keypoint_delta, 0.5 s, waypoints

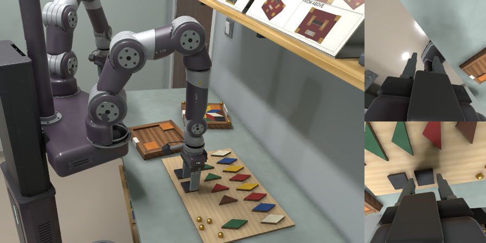R 72 716 896, 0 100 0, 34 0 -94, 58. L -318 597 1452, 1 100 1, 82 0 -57, 42. Base. Camera 756, 3 48 88, 100 -6 0

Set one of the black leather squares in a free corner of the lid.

R499518501501499501501499501 B500500500
